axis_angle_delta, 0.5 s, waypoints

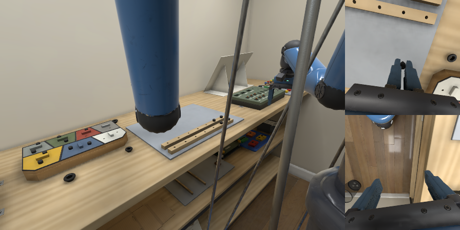R 456 -353 88, 0 0 -100, 74 67 0, 94. L 481 199 90, 0 -1 -100, -50 87 -1, 12. Base. Camera -189 230 364, 92 -13 -38, -16 -98 -6

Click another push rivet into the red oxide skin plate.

right position: 0.0 0.0 0.0
left position: 0.1 18.2 0.0; rotation: 1.00 -0.07 -0.02 0.5; gripper: 0.0
base: 0.0 0.0 0.0
